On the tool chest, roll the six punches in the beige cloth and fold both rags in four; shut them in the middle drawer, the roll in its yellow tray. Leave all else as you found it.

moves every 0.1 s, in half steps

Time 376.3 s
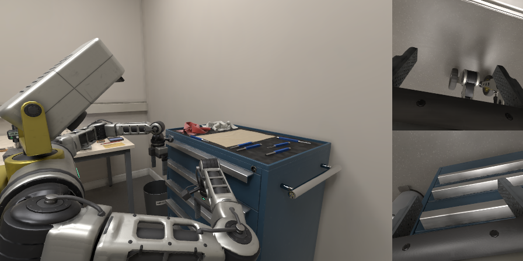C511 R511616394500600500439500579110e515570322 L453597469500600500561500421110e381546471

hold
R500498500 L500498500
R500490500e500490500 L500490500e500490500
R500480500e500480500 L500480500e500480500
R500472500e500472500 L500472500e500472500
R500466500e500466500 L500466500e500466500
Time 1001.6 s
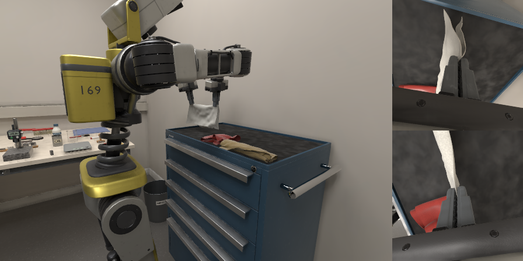C511 R525518491500597523581486557003e532477407 L493518533522597493578487562002e411468521

R513512498 L514512500
R516514498500502500500 L517514500500502500500
R513514498501502499500 L513514498501502499500
R501520496503502497500 L501520496501500496500
R493524493504502493500 L493524493504500493500
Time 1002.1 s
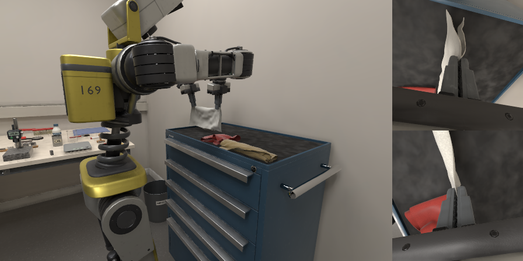C511 R527522490501597524582485555003e534479406 L496522533523597493578486560002e413469522

R489526492504502493500 L490526493506498491500
R489526492506502494500 L489526492506498491500
R487526490504502493500 L486526489504498493500
R484526488506502491500 L484524488506498494500
R481524488506502491500 L483524486506498494500
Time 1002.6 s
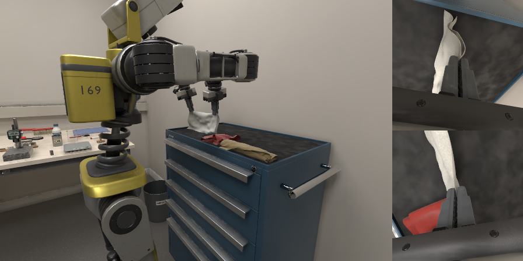C511 R524529488509595529582477553002e537481402 L493529530530595499576477561002e405473522

R483524486506502494500 L483524486504500493500
R483524486506502494500 L483524486506500491500
R483524486504502493500 L481524488506498491500
R483524486504502493500 L480524486504498493500
R481524485506502491500 L481524485504498493500
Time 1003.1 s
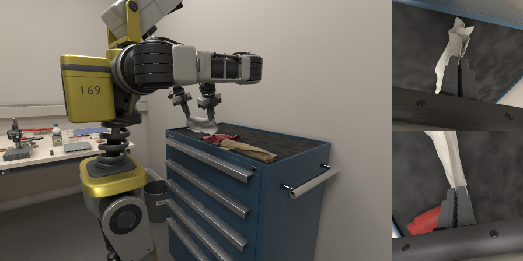C511 R519535484515593533581469550002e539484400 L488535526537593503573469560002e396478521

R480526483506502491500 L480524483506498494500
R477524483506500494500 L478524482506498494500
R479524485506500494500 L477524483506498491500
R480524483504502493500 L479524485506498491500
R480522483504502493500 L480522486506498494500
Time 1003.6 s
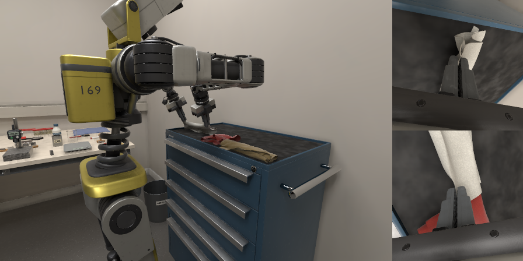C511 R513542480522590538579461547002e540486398 L482542522543590509570461560002e387483518

R480518486503502494500 L483520486504500496500
R483518486503502494500 L483518486503500494500
R481518488504502496500 L481518485503498494500
R483520486504500496500 L481518485504498496500
R483518486503500494500 L483518486503498497500
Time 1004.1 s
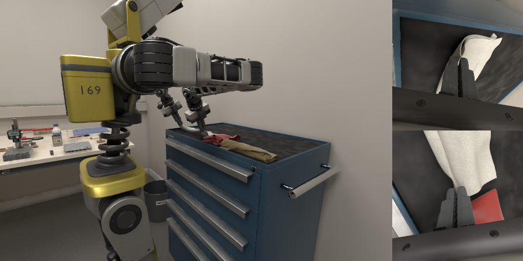C511 R508547476527587541578455544002e539488399 L477547518547587513567455559002e380486515

R483516486 L483518486501500499500
R481516488 L484518488
R484518488 L484516488
R486516489 L483514489
R490508493 L490508493
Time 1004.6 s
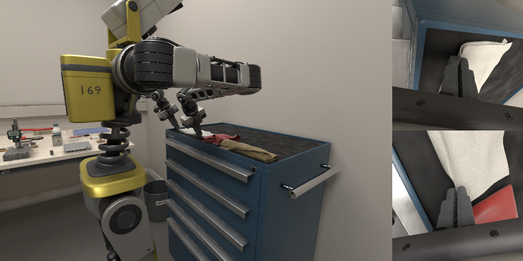C511 R504552472528587541577454544002e539491400 L472551514548587513567454559002e376488513

L497504497
hold
L500500500
hold
R500500500500500500516 L500498500500500500516
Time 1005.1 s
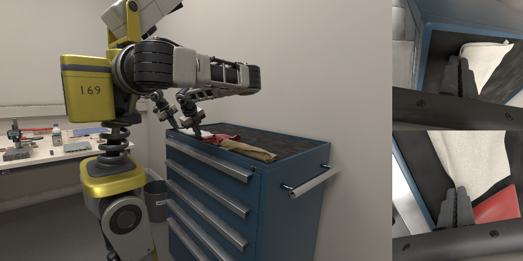C511 R503552472528587541577454544004e538491400 L472552514548587513567454559002e376488512

hold
R499498499 L499498499
R496496496 L494496497
R494492494 L493492496
R493486493497500503500 L494486494499500501500
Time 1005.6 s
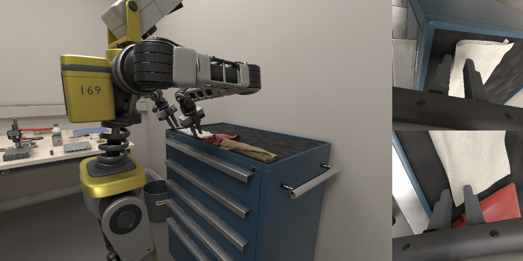C511 R502551471528587541577454544018e538491400 L471551513547587513567455559018e375488512

R491480494496500507500 L493480493496500504500
R491478494496498507500 L491480494494502509500
R494478492494498509500 L494480494494504509500
R514468483490496510500 L506478497497508514500
R533456474487492513500 L520476500499512521500
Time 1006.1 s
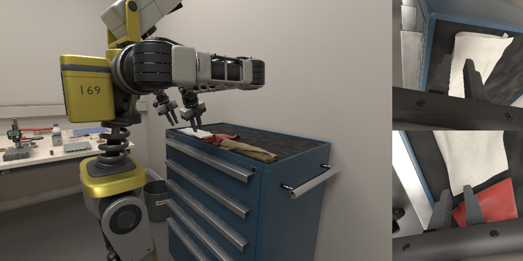C511 R503543468520591535579464549018e540487397 L471545512539592508573464557018e376487513

R545450468488492516500 L527474501499514524500
R546452464488492516500 L527474501499514524500
R556464454487494513500 L524474501499514524500
R567478442490496510500 L524476501499514521500
R572484434492498509500 L516484501500508514500
